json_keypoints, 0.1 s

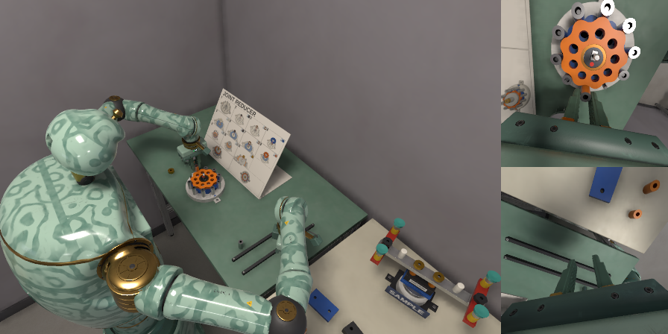R 468 -281 115, 0 0 -100, -81 -59 0, 30. L 448 263 74, 0 1 -100, -100 0 0, 17. Base. Camera 81 -624 1002, 42 57 -71, 80 -60 0
{"right": {"points": [468.5, -280.8, 234.9, 488.4, -266.4, 114.8, 447.9, -295.8, 115.0]}, "left": {"points": [448.2, 261.4, 194.2, 429.9, 262.7, 74.2, 466.7, 262.6, 74.2]}, "base": [0.0, 0.0, 0.000]}

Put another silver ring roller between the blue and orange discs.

{"right": {"points": [468.5, -281.0, 234.8, 488.4, -266.7, 114.7, 447.9, -296.0, 114.9]}, "left": {"points": [448.7, 261.7, 187.7, 438.8, 262.7, 67.7, 458.8, 262.6, 67.7]}, "base": [0.0, -0.1, 0.000]}
